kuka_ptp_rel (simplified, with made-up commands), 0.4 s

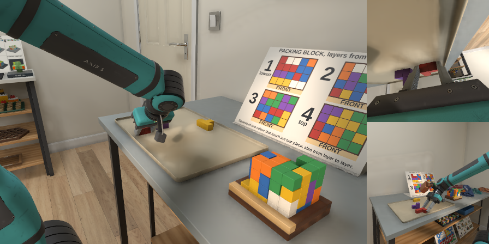R joints 6 -21 143 52 62 -108, 423 121 22, 19 68 -71, -96 26 0, 43. Camera -19 -463 321, 68 64 -35, 68 -73 0

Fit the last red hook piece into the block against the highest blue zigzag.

PTP_REL {A1 1.28, A2 -1.84, A3 -2.87, A4 -2.08, A5 3.90, A6 6.66}
GRIP(32.7)
